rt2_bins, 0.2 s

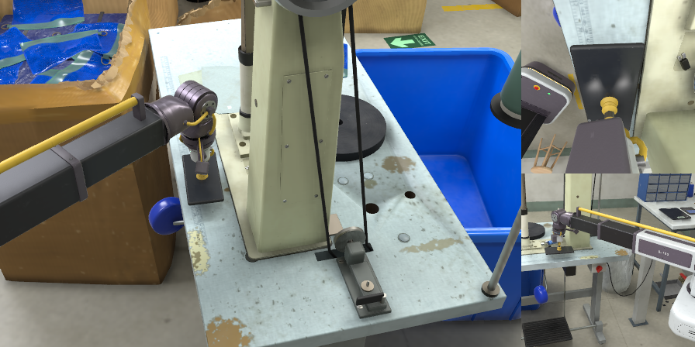R 844 -149 795, 0 0 -100, 81 -59 0, 0. Camera 110 -756 1690, 62 39 -69, 53 -85 0

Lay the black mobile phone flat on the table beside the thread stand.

0 128 128 129 128 128 128 255
